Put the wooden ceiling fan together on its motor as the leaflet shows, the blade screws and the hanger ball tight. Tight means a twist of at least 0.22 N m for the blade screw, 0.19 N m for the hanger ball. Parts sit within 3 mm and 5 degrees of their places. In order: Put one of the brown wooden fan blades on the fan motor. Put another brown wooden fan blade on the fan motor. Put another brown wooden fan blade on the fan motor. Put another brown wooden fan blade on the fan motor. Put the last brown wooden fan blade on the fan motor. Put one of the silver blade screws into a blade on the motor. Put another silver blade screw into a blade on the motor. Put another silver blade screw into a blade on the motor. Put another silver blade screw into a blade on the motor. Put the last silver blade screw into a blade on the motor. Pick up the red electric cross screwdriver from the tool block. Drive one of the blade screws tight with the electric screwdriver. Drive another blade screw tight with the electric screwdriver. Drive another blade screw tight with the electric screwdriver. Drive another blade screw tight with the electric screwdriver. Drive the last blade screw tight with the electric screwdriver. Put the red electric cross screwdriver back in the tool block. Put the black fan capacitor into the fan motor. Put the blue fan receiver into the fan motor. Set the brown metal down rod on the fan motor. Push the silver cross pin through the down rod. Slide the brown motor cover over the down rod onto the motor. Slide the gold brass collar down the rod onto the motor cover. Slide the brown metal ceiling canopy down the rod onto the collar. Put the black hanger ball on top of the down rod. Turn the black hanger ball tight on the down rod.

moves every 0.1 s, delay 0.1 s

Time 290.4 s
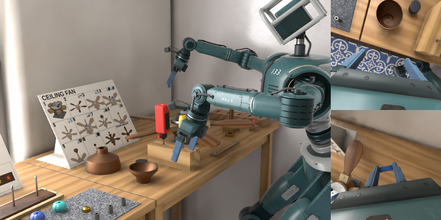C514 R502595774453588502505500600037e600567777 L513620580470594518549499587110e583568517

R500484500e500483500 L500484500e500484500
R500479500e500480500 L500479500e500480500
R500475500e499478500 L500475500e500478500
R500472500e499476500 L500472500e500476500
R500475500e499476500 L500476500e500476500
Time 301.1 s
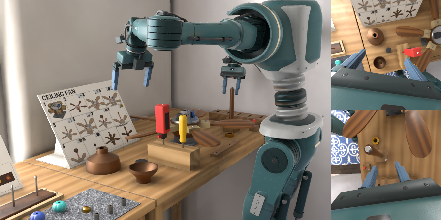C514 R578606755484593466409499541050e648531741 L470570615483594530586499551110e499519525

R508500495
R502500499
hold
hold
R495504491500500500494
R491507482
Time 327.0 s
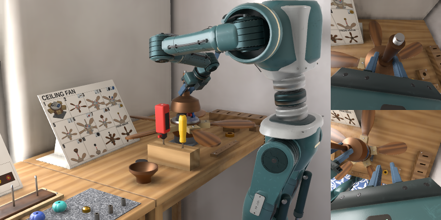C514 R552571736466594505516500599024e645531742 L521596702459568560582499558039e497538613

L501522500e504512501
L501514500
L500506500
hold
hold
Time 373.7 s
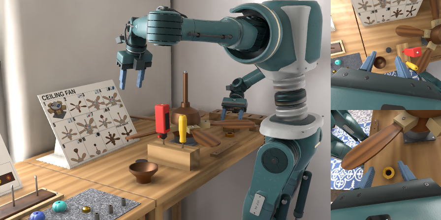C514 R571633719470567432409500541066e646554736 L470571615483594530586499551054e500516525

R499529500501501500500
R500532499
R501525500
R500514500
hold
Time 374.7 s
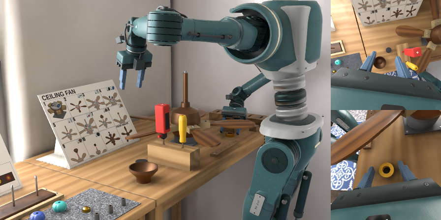C514 R571642719470568433409500542066e642560733 L470571615483594530586499551054e500516525

R501475499
R501486500
R500495500
hold
hold
R499515500499499501500e492507499
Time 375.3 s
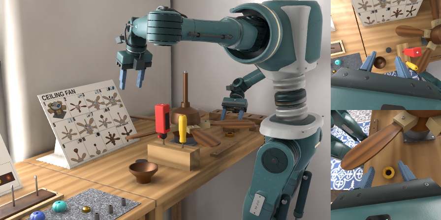C514 R571633719470568433409500542066e647554735 L470571615483594530586499551054e500516525

R499529500
R499531499
R500524500
R500514500
hold
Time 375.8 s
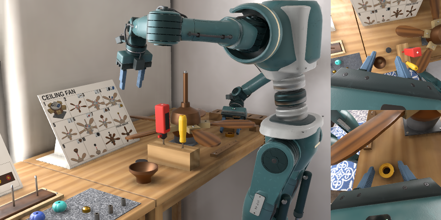C514 R570645719470567432409500541066e641561733 L470571615483594530586499551054e500516525

hold
hold
R501486500
R501472500
R501469501
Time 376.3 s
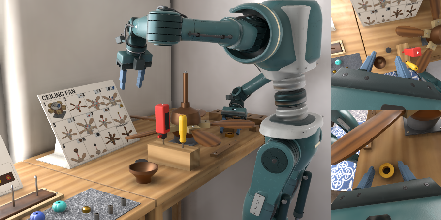C514 R571642719470567433409500541066e642560733 L470571615483594530586499551054e500516525

R500475500
R500485500
hold
hold
hold
R500500500
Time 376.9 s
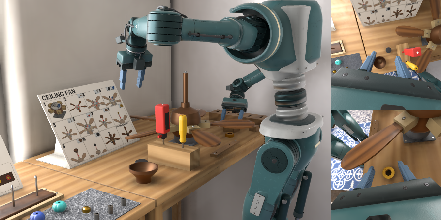C514 R571633719470567433409500541066e646554735 L470571615483594530586499551054e500516525

R500502500
R499515500
R499528500500500499500
R499530500
R500524500e490511496
R501513500501501500500
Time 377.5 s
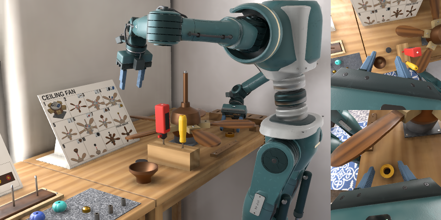C514 R571643719470567432409501541066e642560733 L470571615483594530586499551054e500516525

R500504500
hold
hold
R500486501
R500473501
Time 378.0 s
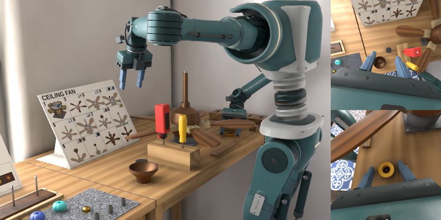C514 R571646719470568433409500541066e641561733 L470571615483594530586499551054e500516525

R500469500
R500475499
R499485500
hold
hold
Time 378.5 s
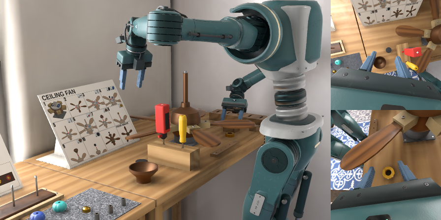C514 R571634719470568433409500542066e646554735 L470571615483594530586499551054e500516525

hold
hold
R501515500
R501529500500499500500
R501531499
R500523500
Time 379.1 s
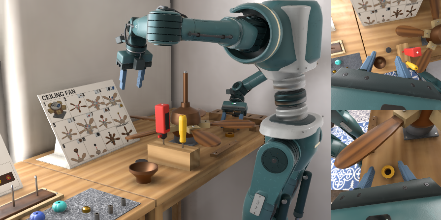C514 R571640719470568433409500541066e644558734 L470571615483594530586499551054e500516525

R500513500
R500505500
hold
R500500500500500500500
R500497500
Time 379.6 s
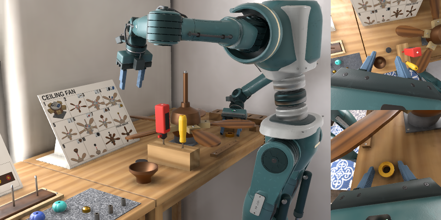C514 R571646719470568433409500541066e641562733 L470571615483594530586499551054e500516525

R500486500e504488505
R500474501
R500470501
R500475500
R500486499
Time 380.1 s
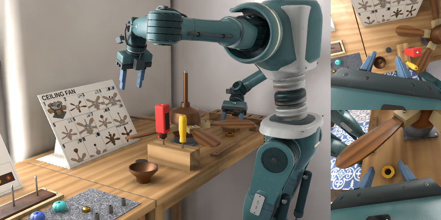C514 R571636719470568433409500541066e645556735 L470571615483594530586499551054e500516526

R500495500
hold
R500500500
R500503500
R499515500
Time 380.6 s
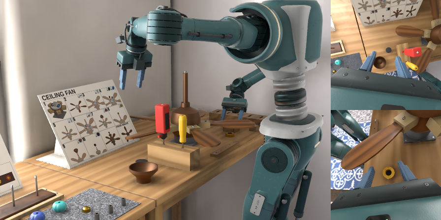C514 R571634719470568433409500541066e646553735 L470571615483594530586499551054e500516526

R499527500500501500500
R500529499
R500524500
R500514500
hold
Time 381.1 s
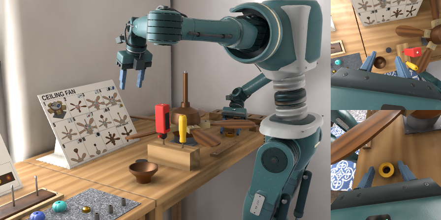C514 R571646719470567433409500541066e642561733 L470571615483594530586499551054e500516525

hold
hold
R500486500
R500472500
R500469501
R501475500e508483506
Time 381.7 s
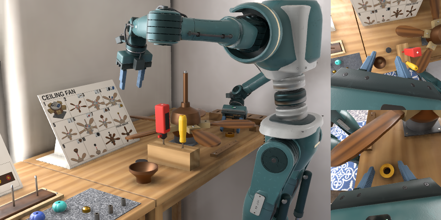C514 R571640719469568433409500542066e644558734 L470571615483594530586499551054e500516526

R501486500
R500495500
hold
hold
R499515500
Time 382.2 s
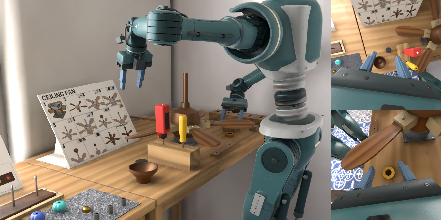C514 R571633719470568433409500541066e646553735 L470571615483594530586499551054e500516525

R499529500
R499531499
R500523500
R500513500
R500505500500500500500
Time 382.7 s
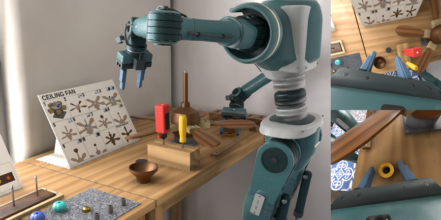C514 R571646719470567433409500541066e642561733 L470571615483594530586499551054e500516525

hold
hold
R500485500
R500472500
R501469501
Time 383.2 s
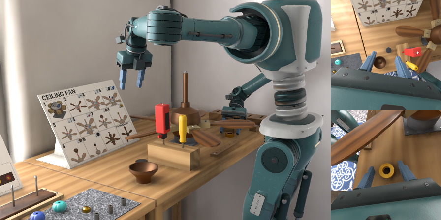C514 R570642719469568433409500541066e642560733 L470571615483594530586499551054e500516525

R502475500
R501485500
hold
hold
hold
R499515500e492507500
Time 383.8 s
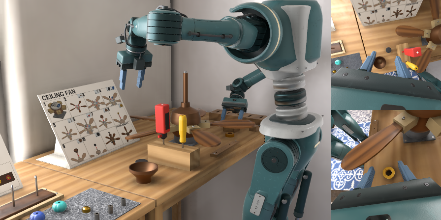C514 R571633719470568433409500541066e646554735 L470571615483594530586499551054e500516525

R499529501500499500500
R499531500
R500525500
R500514500
hold
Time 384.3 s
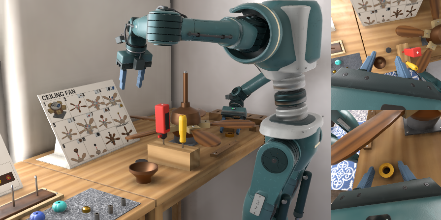C514 R571645719470567432409500541066e641561733 L470571615483594530586499551054e500516525

hold
hold
R500486500
R500472500
R501469501
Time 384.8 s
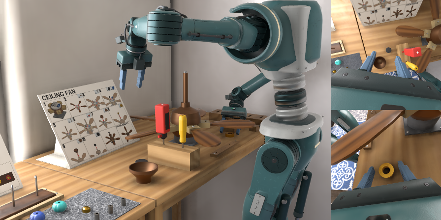C514 R570642719470568433409500541066e642560733 L470571615483594530586499551054e500516525

R501475501
R501486501
R500496500
R500500499
hold
R500502500
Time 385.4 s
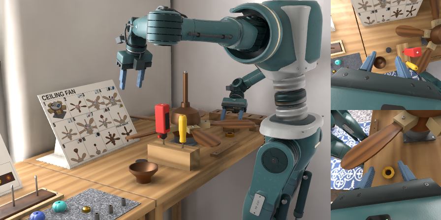C514 R571634719470568433409500541066e646554735 L470571615483594530586499551054e500516525

R500515500500501500500
R500527499
R500529498e488515496
R499524499
R499513500
